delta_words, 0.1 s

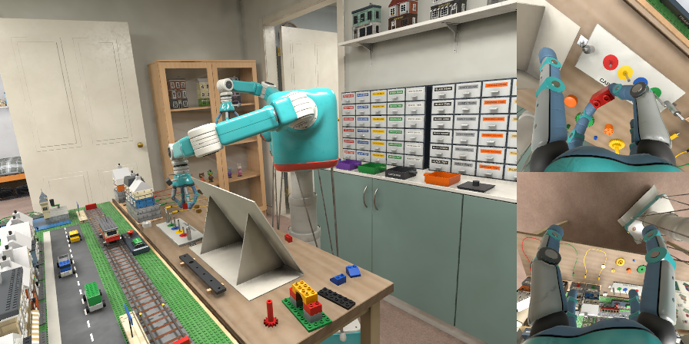R -171 116 1744, 0 100 -1, 1 -1 -100, 126, tips 0 -73 123, 72 0 123, 0 72 123, -72 0 123. L -318 378 1209, 5 99 -13, -92 -1 -39, 26, tips 0 19 122, 81 0 120, 0 -20 122, -76 0 122. Base. Camera 1269, -2 22 98, 100 8 0

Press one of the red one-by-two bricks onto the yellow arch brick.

R right 0t500500500i500500500m500500500r500500500 L left 20 up 16 near 56 tipaway 1 cw 1 tipleft 1 close 15t500478487i504500497m500530481r500500500 B500500500
